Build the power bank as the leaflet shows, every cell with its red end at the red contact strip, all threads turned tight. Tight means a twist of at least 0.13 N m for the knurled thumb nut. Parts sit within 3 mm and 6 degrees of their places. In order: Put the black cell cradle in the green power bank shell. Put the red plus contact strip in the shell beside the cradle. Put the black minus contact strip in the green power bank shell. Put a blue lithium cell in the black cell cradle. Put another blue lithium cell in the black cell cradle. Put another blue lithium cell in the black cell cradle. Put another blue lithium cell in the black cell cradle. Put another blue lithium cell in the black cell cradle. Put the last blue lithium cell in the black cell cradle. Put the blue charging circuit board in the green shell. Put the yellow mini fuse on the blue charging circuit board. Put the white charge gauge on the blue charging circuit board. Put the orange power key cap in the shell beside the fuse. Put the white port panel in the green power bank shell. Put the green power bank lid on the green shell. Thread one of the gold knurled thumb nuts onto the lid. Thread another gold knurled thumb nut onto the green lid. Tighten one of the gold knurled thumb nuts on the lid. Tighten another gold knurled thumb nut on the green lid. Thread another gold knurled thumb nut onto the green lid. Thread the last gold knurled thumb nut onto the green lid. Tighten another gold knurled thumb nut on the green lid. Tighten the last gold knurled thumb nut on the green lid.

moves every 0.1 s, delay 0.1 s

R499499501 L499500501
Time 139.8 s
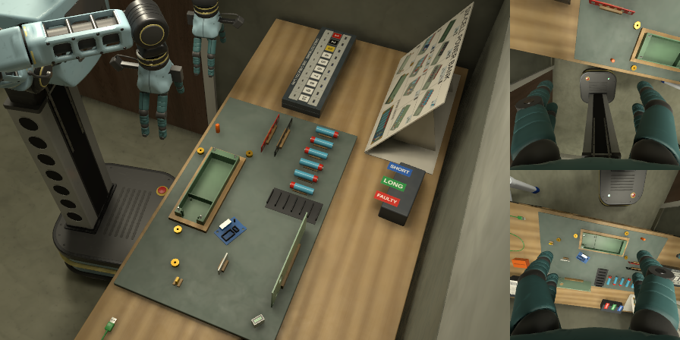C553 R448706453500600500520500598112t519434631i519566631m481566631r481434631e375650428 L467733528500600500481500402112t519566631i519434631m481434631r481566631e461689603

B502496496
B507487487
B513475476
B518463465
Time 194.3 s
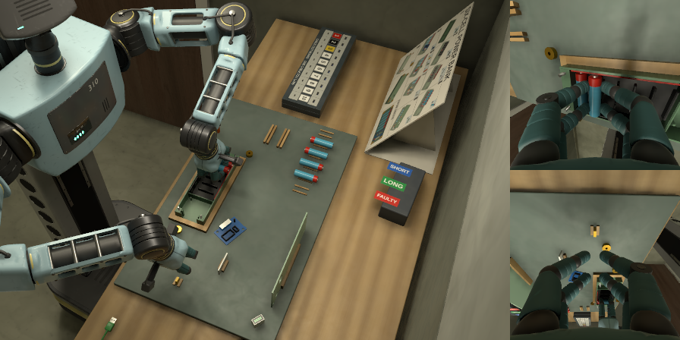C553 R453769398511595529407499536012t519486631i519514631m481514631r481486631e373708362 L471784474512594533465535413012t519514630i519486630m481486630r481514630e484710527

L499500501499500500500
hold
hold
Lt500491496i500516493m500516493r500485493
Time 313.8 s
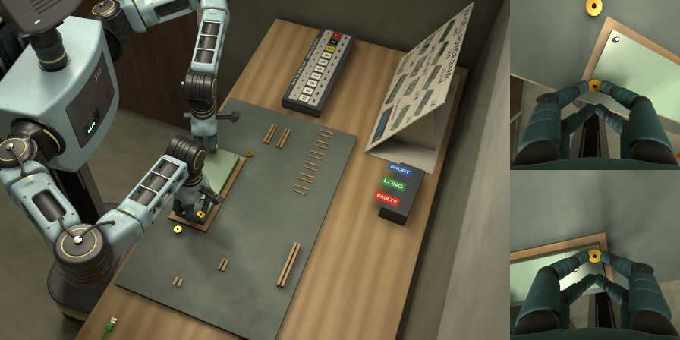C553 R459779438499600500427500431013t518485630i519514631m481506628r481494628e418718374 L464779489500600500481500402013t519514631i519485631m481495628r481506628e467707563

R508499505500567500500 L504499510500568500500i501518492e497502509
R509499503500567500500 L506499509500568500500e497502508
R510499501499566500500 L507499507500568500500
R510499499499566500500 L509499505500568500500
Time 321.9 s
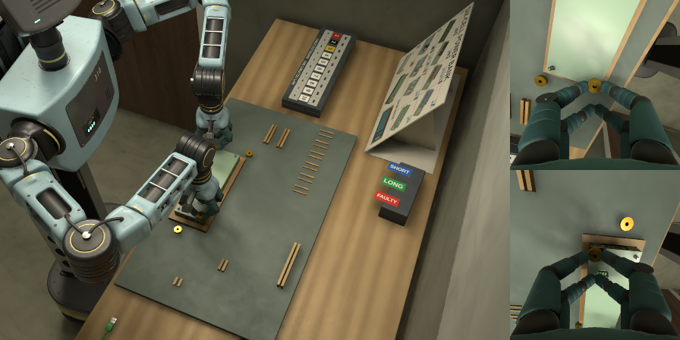C553 R465779439500600501412500548013t518486631i519515631m481506628r481494628e421719376 L470779493500600501403500525013t519514630i519485631m481494627r481506628e466708567

R507499493500567500500 L508499494500572500500
R505499491500567500500 L506499491500572500500
R503499490500566500500e497498497 L504499491499568500500
R500499490499566500500e496498495 L503498493499547500500
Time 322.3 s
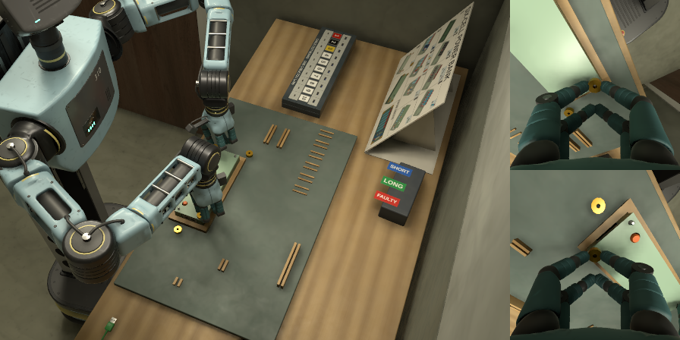C553 R467779435500600500486500599013t518486631i519515631m481506628r481494628e420719375 L473779490500600500466500594013t519514630i519485631m481494627r481506628e467709565

R499499491499563500500e496498496
R498499494500544500500e497500497 L499499499500507500500
R498499497500522500500
hold
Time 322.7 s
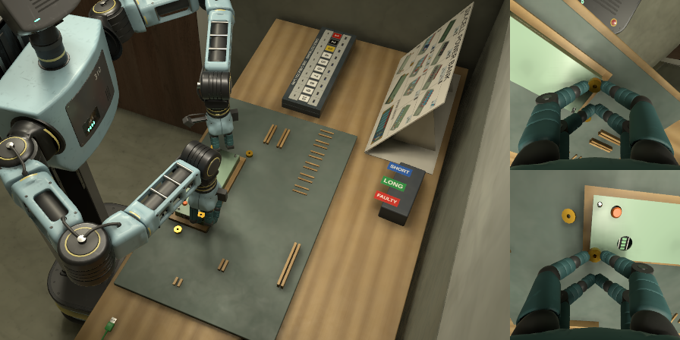C553 R467779433500600500534500594013t518486631i519515631m481506628r481494628e418719374 L473779489500600500478500598013t519514630i519485631m481494627r481506628e467709564

hold
hold
R499499501500497500500t500509497i500486495m500493497r500507497 L499498501500497500500t500492497i500514494m500506497r500494497
R499499502500493500500t500503499i500495498m500498499r500502499 L499498501500493500500t500497499i500505498m500502499r500498499
R500498503500484500500t500499500i500501500m500501500r500499500 L498498503500484500500t500501500i500499500m500499500r500501500
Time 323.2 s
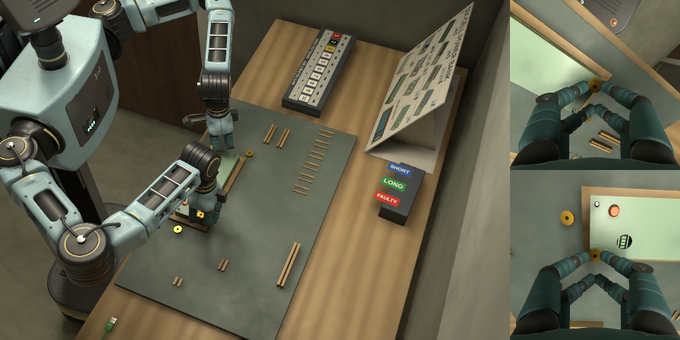C553 R467779433500600500533500595013t518485631i519515631m481506628r481494628e418719374 L473779489500600500476500597013t519514630i519485631m481494627r481506628e467709564

R500498505500473500500t500497500i500503500m500503500r500497500 L497498504500473500500t500503500i500497500m500497500r500503500
R499497508500456500500t500495500i500505500m500505500r500495500 L495497506500456500500t500504500i500495500m500496500r500505500
R498498510500442500500t500495500i500506500m500509502r500491502 L493498508500442500500r500504500e497497505
R497498510500433500500i500503500m500510502r500490502 L492498508500433500500i500499500e496495508
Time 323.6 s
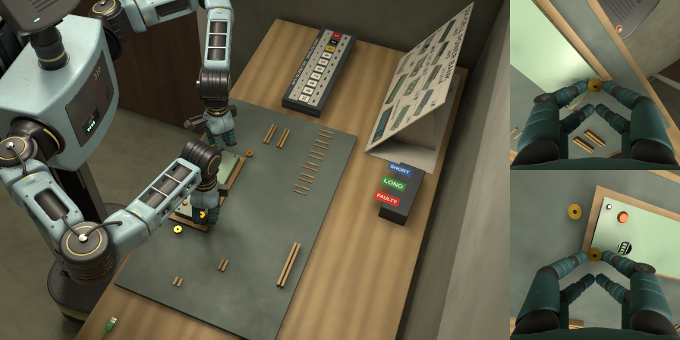C553 R467778435500600500484500599023t518480631i519520631m481511628r481489629e420719375 L472779491500600500433500574022t519519631i519480631m481490628r481511628e466709566

R495499510500430500500t500499500m500508502r500492502e504498504 L490499506500430500500i500499500m500494502r500506502e497495506
R492499509500429500500m500505502r500494502e503497502 L488499504500429500500t500501500m500492502r500507502e498497503
R490499507500429500500t500501500m500503501e502498500 L488499501500429500500m500492502r500507502e499496501
R489500505500429500500m500502501e500500500 L488500499500429500500m500494502r500505502
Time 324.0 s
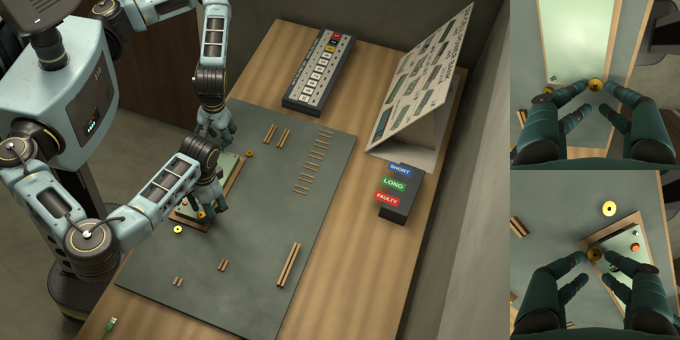C553 R466778438500600500420500560026t518479631i519521631m481519631r481481631e421718376 L469778493500600500400500507024t519520631i519480631m481485629r481516630e465707567

R488500502500429500500r500499500e497500497 L489500496500429500500
R488500500500429500500e495500495 L490500494500429500500r500502501
R488499497500429500500e495500496 L491499492500428499500
R489499495500429500500e493499494 L493499491500428499500m500499500r500501500
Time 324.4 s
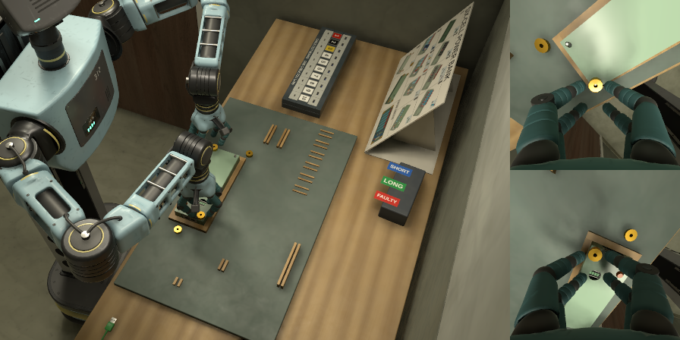C553 R462778439500600500403500476025t518479631i519521631m481520631r481480631e419718375 L465779491500600500432500427024t519520631i519480631m481480631r481520631e466705565

R490499493500429500500 L495499490500429500500
R492500492500429500500 L498500489500429500500
R494500491500429500500 L500500489500429500500
R497500490500429500500 L503500490500429500500
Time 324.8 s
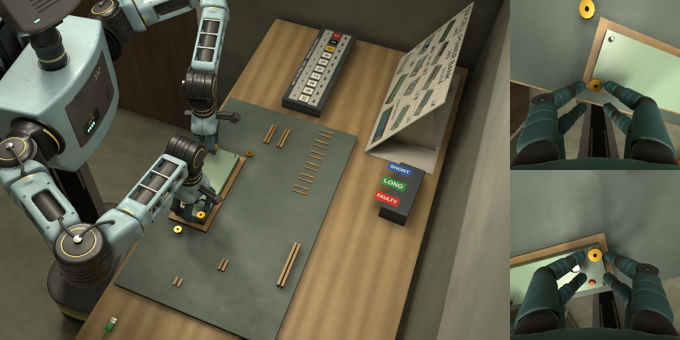C553 R459778436500600500458500409025t518480631i519521631m481520631r481480631e416718372 L464778488500600500514500401025t519520631i519480631m481480631r481520631e467705561

R499499489500429500500 L505500491500429499500e502495490
R501499489500429500500 L507499492500429499500
R503499490500429500500e496498497 L508499494500429499500
R506500491500429500500e499497500 L509499497499429500500
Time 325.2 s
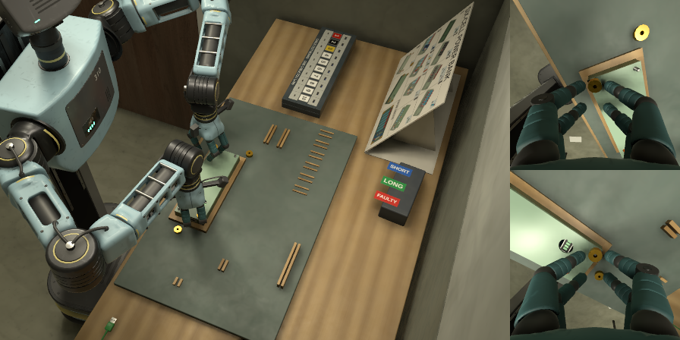C553 R459778432500600500553500415025t518480631i519521631m481520631r481480631e413718370 L467778484500600500591500458025t519520631i519480631m481480631r481520631e468703557

R508500493500429500500 L511500499499429500500
R509500496500429500500 L511500502500429500500
R510499498500429500500 L510499504500429500500
R510501500500429500500 L508501506500429500500e498494502
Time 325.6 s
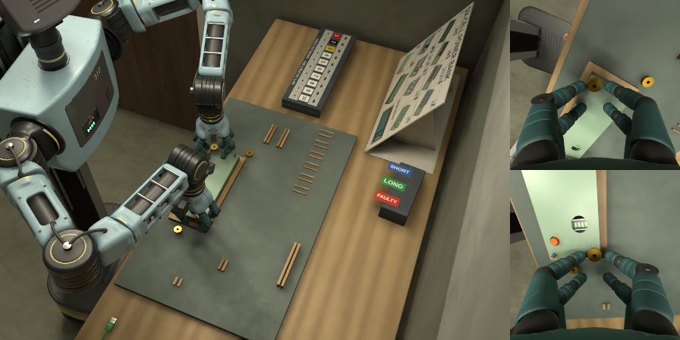C553 R462778430500600500597500476025t518480631i519521631m481520631r481480631e414718371 L470778484500600500594500533025t519520631i519480631m481480631r481520631e468702557

R510502502500433500500 L507502508500433499500
R506502502500454499500 L504502506500453499500
R503500502500477499500
L500500501500493500500
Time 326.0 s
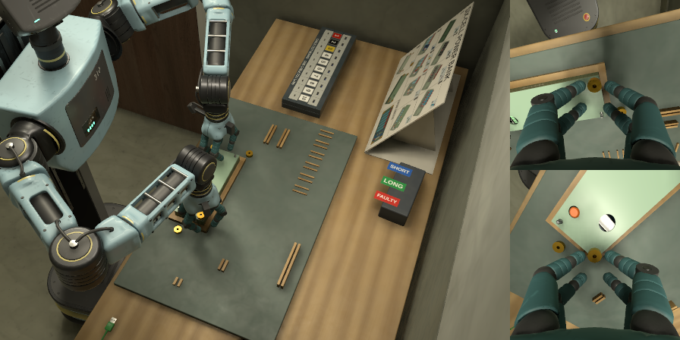C553 R465779430500600500589500546025t518480631i519521631m481520631r481480631e416719372 L473779486500600500549500587025t519520631i519480631m481480631r481520631e467700559

R499499500
hold
Rt500505500i500495500m500495500r500505500 Lt500496500i500504500m500504500r500495500
R499500500 L499499500500501500500
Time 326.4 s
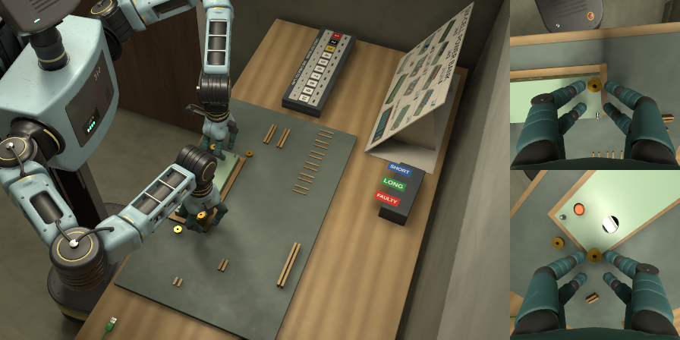C553 R465779430500600500587500548025t518480631i519521631m481520631r481480631e415719372 L473779486500600500546500589024t519520631i519480631m481480631r481520631e467700558

Rt500506500i500495500m500494500r500505500 L498499499t500496500i500504500m500504500r500495500
R498500500499501500500t500505500i500495500m500495500r500505500 L498499499500502500500t500496500i500504500m500504500r500495500
Rt500503499i500496499m500496499r500503499 Lt500498500i500504500m500504500
Rt500506497i500490496m500491496r500509496 L499500500500502500500t500499500i500501500m500501500r500499500
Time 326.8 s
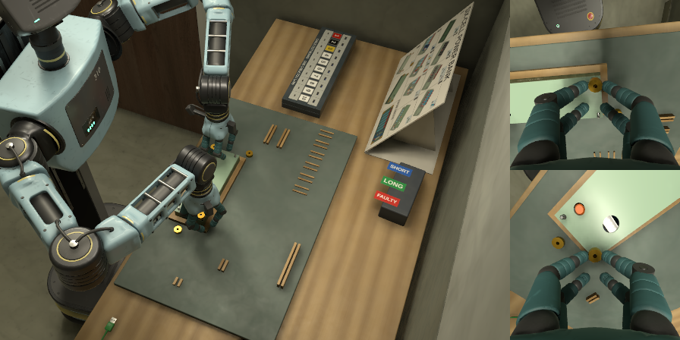C553 R465779430500600500588500548015t518485632i519517632m481513631r481486631e416719372 L473779486500600500548500588016t519516631i519484631m481485631r481514631e467700558

R499500500500503500500t500510495i500483492m500486493r500514493 L499500500500503500500t500495498i500507497m500506498r500493497
R498500499500509500500t500511495i500482492m500486493r500514494 L498500499500509500500t500490496i500514494m500512495r500487494
R496500499500519500500t500512495i500482492 L497500498500518500500t500488495i500517492m500515493r500484492
R493499499500536500500e497498498 L495499496500536500500i500516493m500511495r500489495e501501498
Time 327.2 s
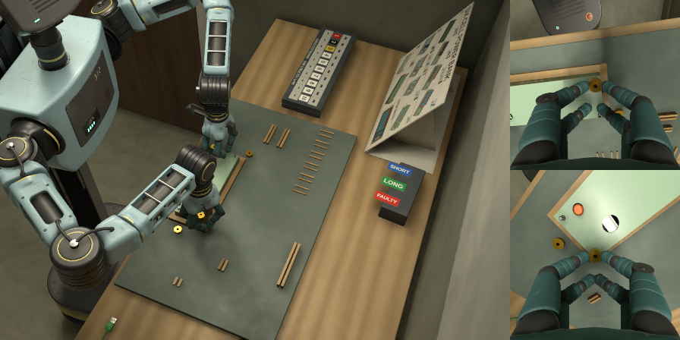C553 R465779430500600500591500542013t518486630i519515631m481506628r481494627e415719372 L473779485500600500554500584014t519515631i519485630m481492628r481506628e467701558

R491499499500552500500e496498497 L493499494500552500500t500488496i500517493m500509496r500491496
R489499500500562500500e495498497 L490499495500562500500
R489499502500566500500 L489499496500566500500
R489499505500567500500 L488499499500567500500
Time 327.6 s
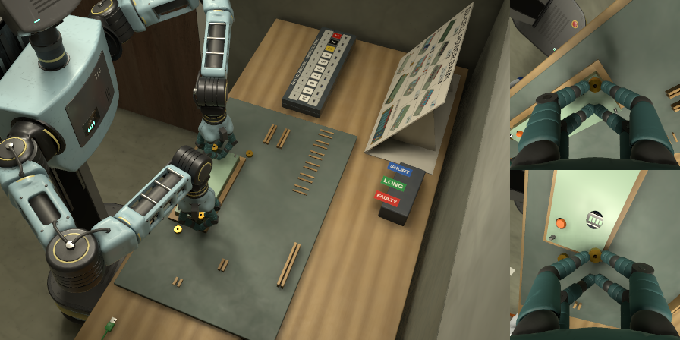C553 R462779430500600500598500480013t518486630i519515631m481506628r481494628e414718370 L470779483500600500593500536013t519515631i519485630m481493628r481505628e468702556

R490499506500567500500 L488499501500567500500
R492499508500567500500 L489500503500566500500
R493499509500567500500e504500502 L490499505500566500500
R496499510500567500500e506499504 L491499507500566501500
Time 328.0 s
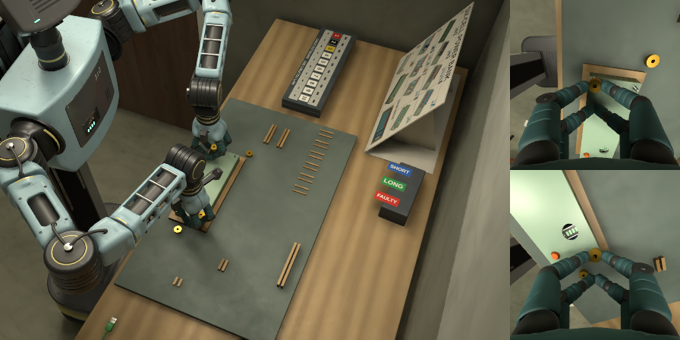C553 R459779432500600500551500414013t518486630i519515631m481506628r481494628e414719371 L466779484500600500589500455013t519514631i519485631m481493628r481505628e468704558

R497499511500566500500e507499505 L492499509500567501500
R500499511500566500500e508500505 L494500510500567500500
R502499511500567500500e509501506 L496499511500567500500
R504499510500567500500e509501506 L498499511500566500500
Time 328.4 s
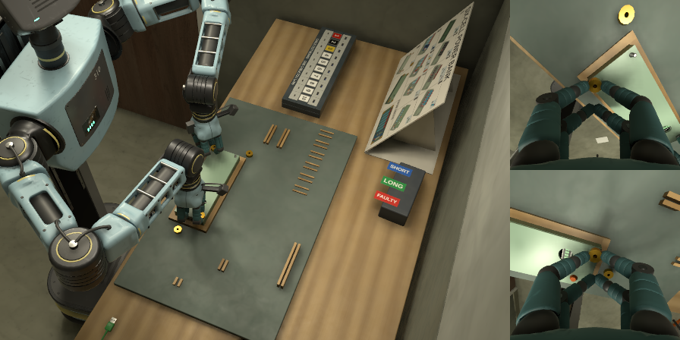C553 R458779436500600500471500404013t518486630i519515631m481506628r481494628e416719373 L464779487500600500527500404013t519514631i519485631m481493628r481505628e468705561

R505499509500567500500e509501507 L500499511500566500500
R507499507500567500500e509501507 L502499510500566500500
R508499505500567500500e507501505 L504499510500567500500
R509499503500567500500e507501506 L506499508500567500500
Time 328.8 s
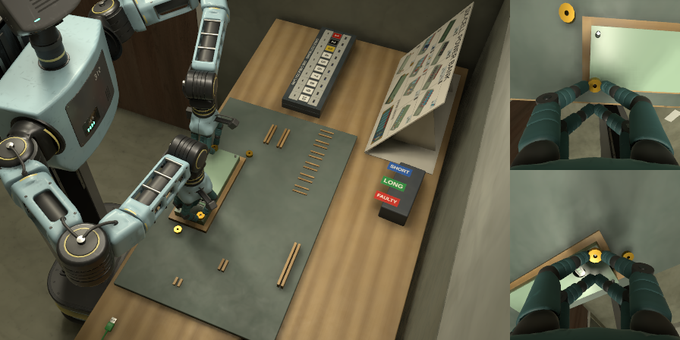C553 R461779439499600501406500467013t518486630i519515631m481506628r481494628e419719375 L465779491500600500439500421013t519514631i519485631m481493628r481505628e466706565

R509499501499567499500e506501505 L508499506500567500500
R510499499499567499500e504501503 L509499504500567500500
R509499497500566500500e504500503 L509499502500567500500
R508499494500566500500e502500501 L509499500500567500500
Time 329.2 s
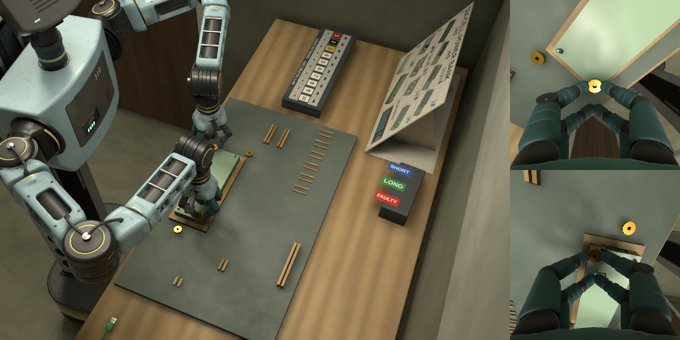C553 R464779439500600500408500538013t518486630i519515631m481506628r481494628e420719376 L468779493500600500402500482013t519514631i519485631m481493628r481505628e466708567

R506499493500567500500e501500500 L509499498500566500500
R505499491500567500500e498500498 L509499496500566500500
R503499491500567500500 L508499494500567500500
R501499490500566500500 L506499492500567500500
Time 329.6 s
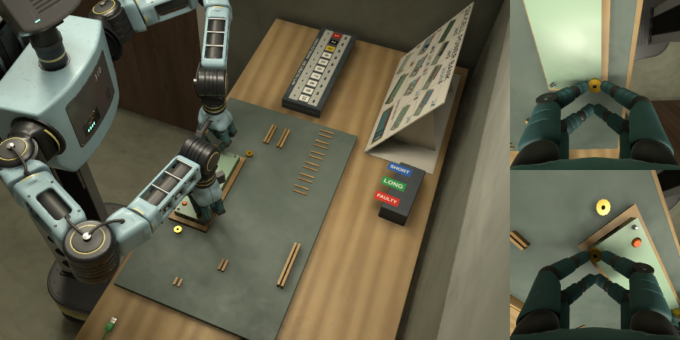C553 R467779436500600500466500594013t518486630i519515631m481506628r481494628e420719375 L471779492500600501420500560013t519514631i519485631m481493628r481505628e466709566

R499499491499563500500 L504499491499563500500e503501492
R498499494499544500500 L502499493499544500500
R498499497500522500500
hold
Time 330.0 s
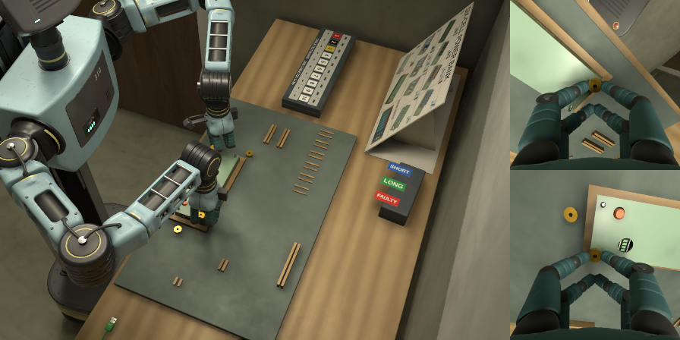C553 R467779433500600499532500595013t518486630i519515631m481506628r481494628e418720374 L473779489500600500475500597013t519514631i519485631m481493628r481505628e467709564

L499499500
hold
Rt500508497i500486494m500493497r500506497 Lt500492497i500514495m500507497r500494497
R499499501500497500500t500503499i500495498m500498499r500502499 L499499501500497500500t500497499i500505498m500502499r500498499
R499499502500493500500t500499500i500501500m500501500r500499500 L499499501500493500500t500501500i500499500m500499500r500501500
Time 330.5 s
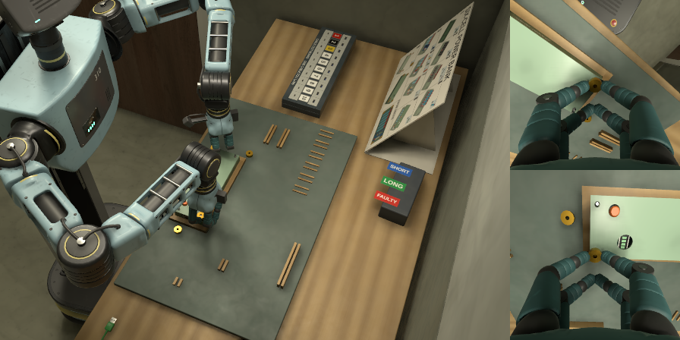C553 R467779433500600500533500594014t518485631i519515631m481506628r481494628e418720374 L473779489500600500477500597014t519515631i519485631m481493628r481505628e467709564

R500498503500484500500t500497500i500503500m500503500r500497500 L498499503500484500500t500503500i500497500m500497500r500503500
R500498505500473500500t500496500i500505500m500505500r500495500 L497498504500473500500t500505500i500495500m500495500r500505500
R499497507500456500500m500504500r500496500 L495498506500458500500t500505500i500494500m500492502r500510502
R498498510500441500500i500502500m500506501r500495501e506497505 L493498507500445500500t500503500i500497500m500491502r500511503
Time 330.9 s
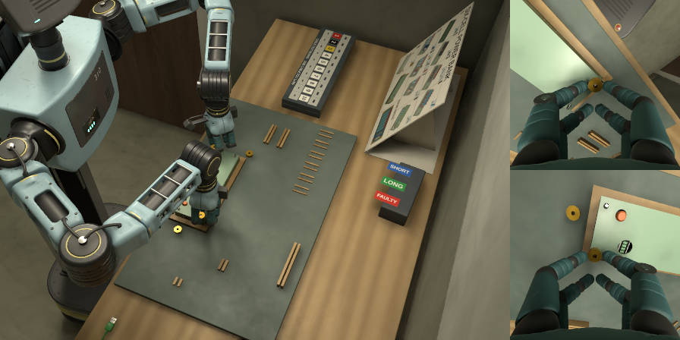C553 R467779434500600500503500600022t518481631i519520631m481510628r481489628e419720375 L473779490500600500449500586023t519520631i519480631m481488629r481510628e467709565

R496498510500432500500t500499500m500507502r500493502e505497504 L492498507500437500500m500493502r500509502
R494499510500429500500t500499500m500507502r500493502e504498503 L491499506500434500500m500495501
R491500509500429500500m500506502r500494502e502500501 L489500504500434500500m500497501r500504501
R490500507500429500500e502499502 L488500502500434500500
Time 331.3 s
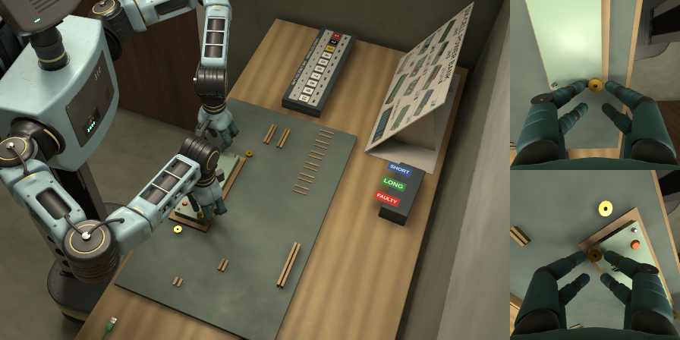C553 R466779438500600500426500567024t518480631i519520631m481517630r481483630e420719376 L470779492500600500403500523026t519521631i519479631m481481630r481519630e466708567

R489499504500429500500m500503501r500497501 L488499500500433500500
R488499502500428500500 L489499498500433500500e500493495
R488499500500428500500 L490499495500433500500m500499500e502495492
R488500498500428500500 L491500493500434500500e503496491
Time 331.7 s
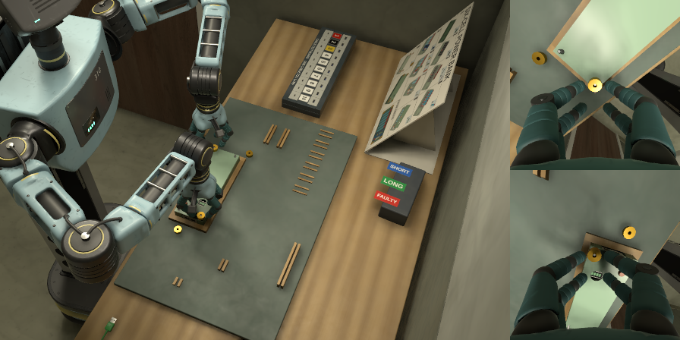C553 R462779439500600500401500485024t518480631i519520631m481520631r481480631e420719375 L466779492500600500417500444026t519521631i519479631m481480631r481520631e466706566

R489500495500428500500 L492499491500434500500e503496490
R490500493500428500500 L494500491500434500500
R492499491500429500500 L496499490500433500500
R495499489500429500500 L498499490500433500500
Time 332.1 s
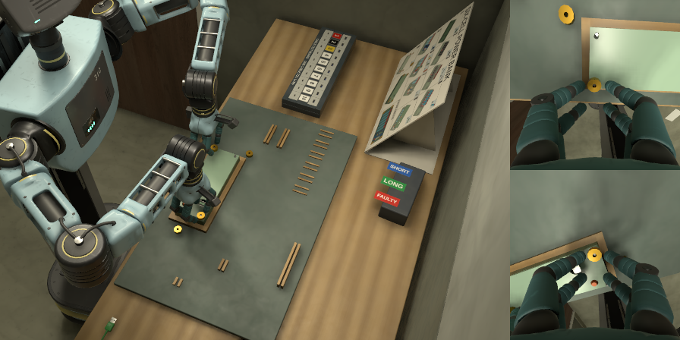C553 R458779436500600500450500413024t518480631i519520631m481520631r481480631e417719373 L464779488500600500486500401026t519521631i519479631m481479631r481520631e467705563

R497500489500429500500e492499494 L501500490500434500500
R499500489500428500500e493498495 L503500491500434499500
R502499490500428500500e495498496 L505500492500434499500
R504499490500428500500e496499497 L506499493500433500500
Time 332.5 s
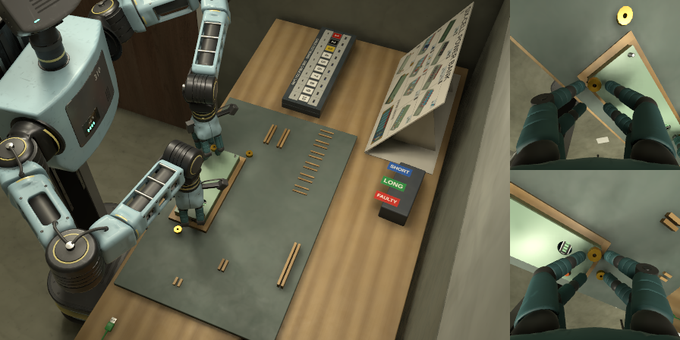C553 R458779432500600500536500407024t518480631i519520631m481520631r481480631e414718370 L465779485500600500563500422026t519521631i519479631m481479631r481520631e468704559

R506499492500428500500e499498500 L508499494500433500500
R508500493500428500500 L509500496500434500500
R510499496500428500500 L510500499500434499500e499495496
R510499498500428500500 L510499501500434499500e499493498
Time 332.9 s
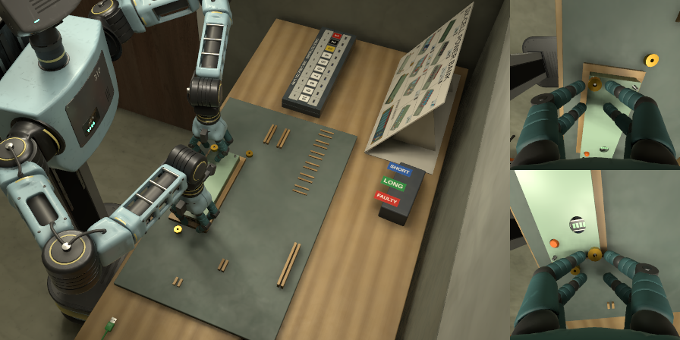C553 R462779429500600500598500481024t518480631i519520631m481520631r481480631e413718370 L469779483500600500600500504026t519521631i519479631m481479631r481520631e468703557

R510501501500429500500 L509499503500433499500e499495500
R509502503500433500500 L508500505500433500500e499497502
R506502503500453500500 L507501507499434500500e498497504
R503501502 L506502508499438500500e497495504
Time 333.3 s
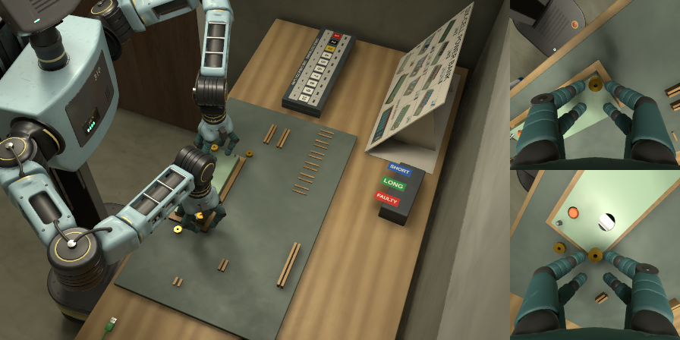C553 R465779430499600500588500548024t518480631i519520631m481520631r481480631e415718372 L472779484500600500572500570026t519521631i519479631m481479631r481520631e467701557

L504502506500457500500e498497503
R499499500500499499500 L501500503500478500500
R499499500
hold
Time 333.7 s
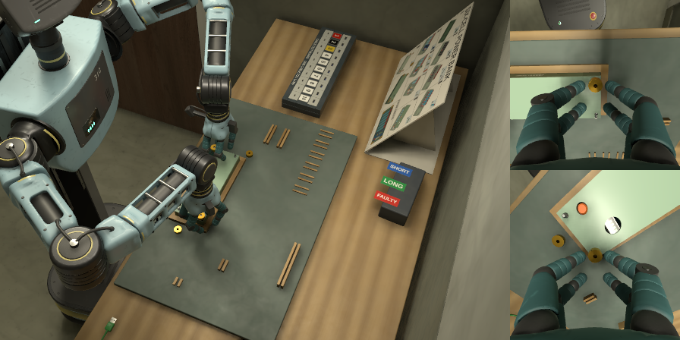C553 R465779430500600500585500553024t518480631i519520631m481520631r481480631e415718372 L473779486500600500540500592026t519521631i519479631m481479631r481520631e467700558

hold
R499500501499500500500t500504500i500496500m500496500r500504500 L500500501500501499500t500495500i500505500m500505500r500495500
L500501501500502499500
R500499501499501500500t500504500i500496500m500496500r500504500 Lt500495500i500505500r500495500
Rt500504500i500496500m500496500r500504500 L499500500500502500500t500495500i500505500m500505500r500495500
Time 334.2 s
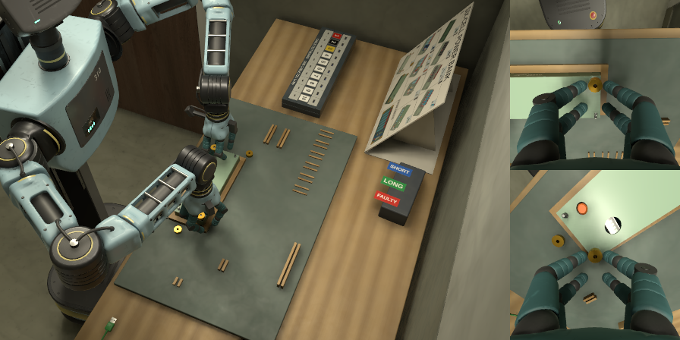C553 R465779430500600500585500553018t518483631i519517631m481517631r481483631e416718372 L473779486501600500541500591018t519517631i519483631m481483631r481517631e467700558

R499500500500501500500t500499500i500495500m500496500r500504500 Lt500495500i500501500m500505500r500495500
R499500500500501500500t500499500i500500501m500496500r500504500 L499500500500502500500t500500499r500495500
R499500500500502500500i500501500m500496500r500504500 L499500500500502500500t500498499i500503499m500501500r500499500
R498500500500505500500t500505498i500493497m500495498r500505498 L498500499500504500500t500489495i500517493m500513494r500487494
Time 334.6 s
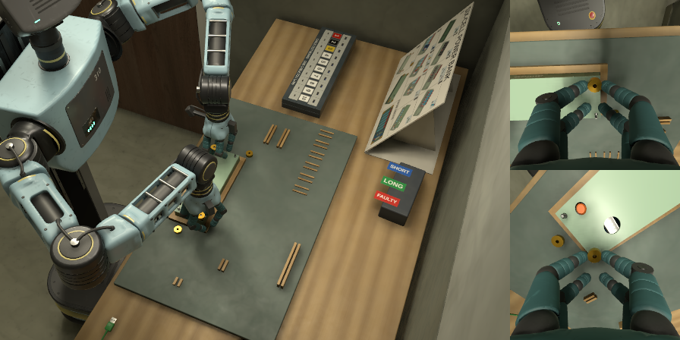C553 R465779430500600500586500552017t518482631i519516632m481513631r481487631e416718372 L473779486500600500543500590016t519516631i519483632m481488631r481511631e467700558

R497499499500513500500t500514494i500479490m500483491r500517491 L498499498500512500500t500480491i500529485m500524486r500476486
R495499499500523500500t500521490i500468482m500472483r500527483 L497499497500523500500t500475487i500536478m500530480r500470479
R493499499500539500500t500523489i500466479m500473482r500526482 L495499496500539500500i500534479m500525483r500475483
R490499499500554500500m500476484r500524484 L492499495500552500500
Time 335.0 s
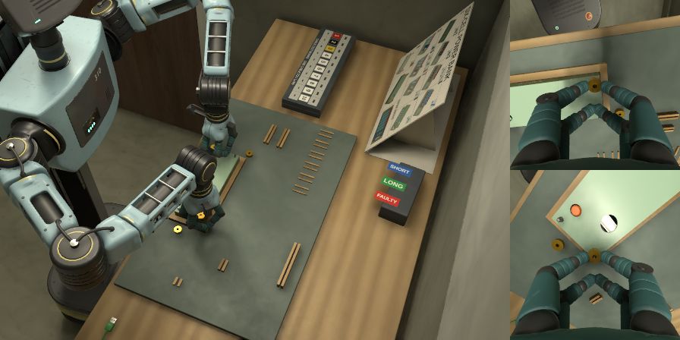C553 R464780430500600500594500534012t518485630i519514630m481505627r481495627e415719372 L473780485500600500559500580012t519513630i519485631m481495628r481505628e467701557

R489499500500563500500 L490499495500561500500i500535479
R489499502500566500500e496498497 L489499496500564500500e502503497
R489499505500567500500 L489499498500565500500e501501498
R490498507500567500500 L489499500500565500500
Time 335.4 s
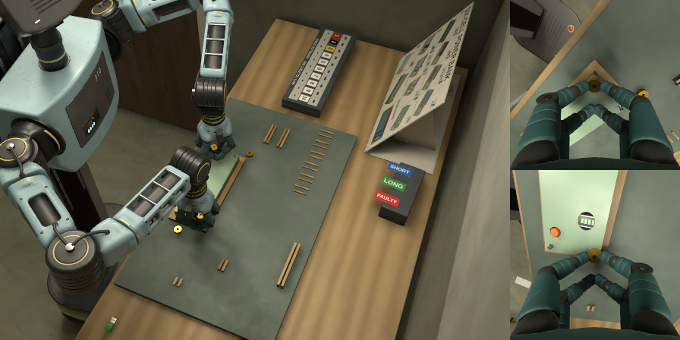C553 R461780430500600500591500459012t518485630i519514630m481505627r481495627e413718370 L470780483500600500598500519012t519513630i519485631m481495628r481505628e468702556

R492499508500567500500 L489499503500565500500
R494499509500567500500 L490499505500565500500
R496499511500568500500 L490499507500565500500
R497498511500568500500e506499505 L492499508500565500500e499503507
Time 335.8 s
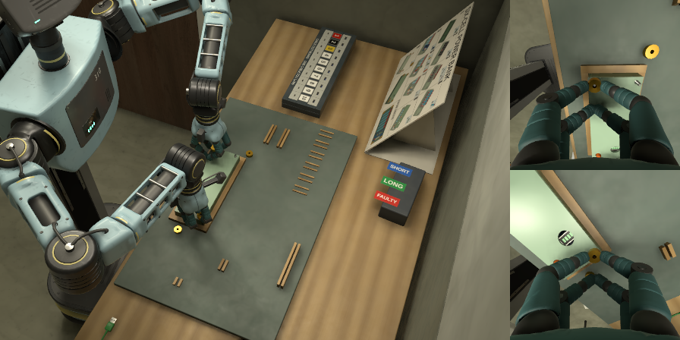C553 R458780433500600500531500405012t518485630i519513630m481505627r481495627e414719371 L466780484500600500581500442012t519513630i519485631m481495628r481505628e468704558

R499499511500568500500e507498506 L493499509500565500500e498501508
R502499511500567500500 L495499510500565500500
R504499510500567500500 L498499511500565500500
R506498508500567499500 L500499511500565500500
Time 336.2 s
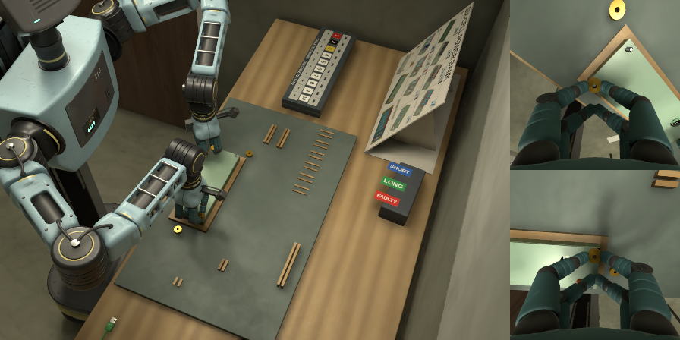C553 R459780437499600500450500414012t518486630i519514630m481505627r481495627e417719373 L464780487500600500514500401012t519513630i519485631m481495628r481505628e467705562

R507499507500567499500 L502499510500565500500
R509499505500568500500 L504499509500565500500e498503507
R510499503500568500500 L506499508500565500500e498502506
R509499501500564500500 L507499507500562500500e498500505
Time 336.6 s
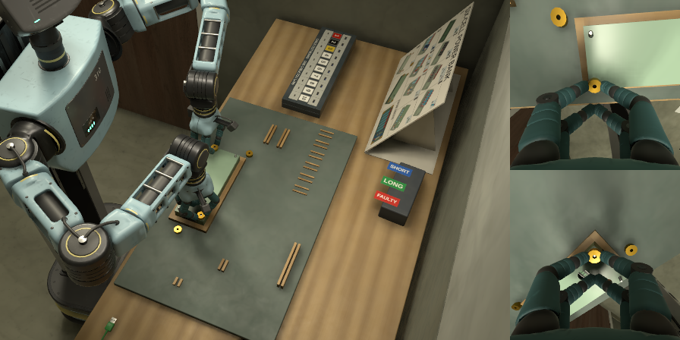C553 R462780439500600501402500480012t518486630i519514630m481505627r481495627e420720375 L465780491499600500438500422012t519513630i519485631m481495628r481505628e466706565

R506499500500544500500 L505499504500543500500e499502502
hold
hold
R499498500500501499500 Lt499478489
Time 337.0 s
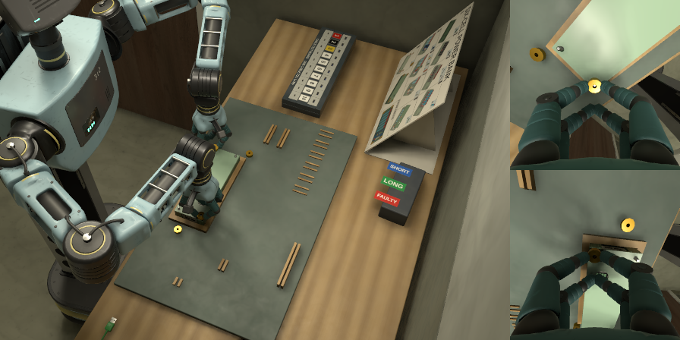C553 R464780439500600501404500529012t518486630i519514630m481505627r481495627e420720376 L467780492499600501409500459012t519513630i519485631m481495628r481505628e466707566

hold
hold
R501499499499513500500 L501499500500513500500
R504499498499527500500 L503499501500527500500
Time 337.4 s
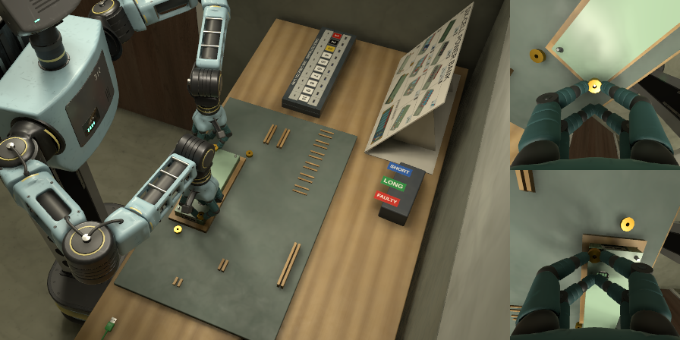C553 R464780439500600501405500532012t518486630i519514630m481505627r481495627e420720376 L467780492499600501407500463012t518513630i519485631m481495628r481505628e466707566

R505499497500541500500 L505499501500540500500
R505499496500547500500e501497500 L507499501500545500500
R505499495500547500500 L507499499500545500500
R504498495500543500500 L506499499499542500500e500499498
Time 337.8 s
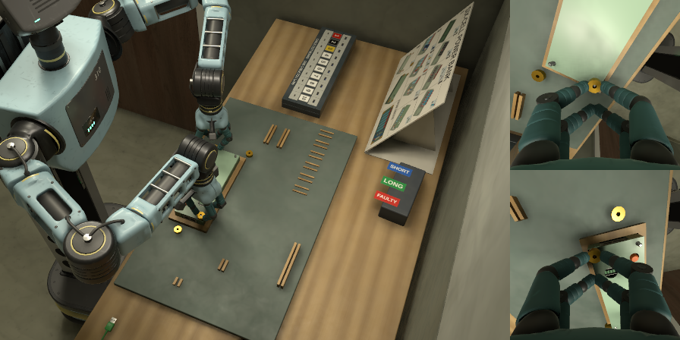C553 R466780437500600500430500571012t517486630i519514631m481505627r481495627e420719376 L469780493500600501400500506012t519513630i519485631m481495628r481505628e466708567

R503499495500537500500 L505499498499536500500
R502499496500532500500 L504499498500530500500
R501499496499525500500 L502499498500524500500
R500499497499519500500 L501499498500519500500
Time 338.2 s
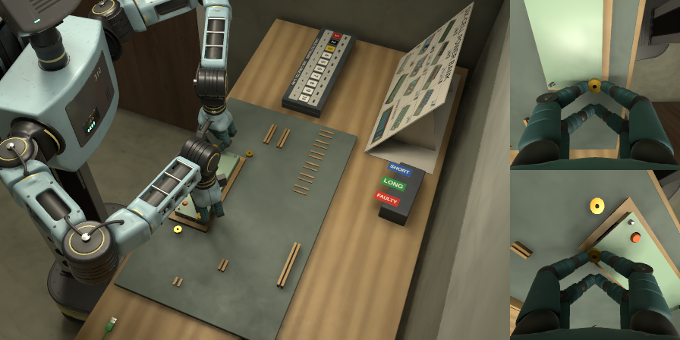C553 R467780436500600500468500595012t517485630i519514631m481505627r481495627e420720375 L471780492500600501412500547012t519514630i519485631m481495628r481505628e466708566

R500499498500512500500t502521490i499466479
Ri499466479 L500499499500505500500
Ri499466479
Ri499466479
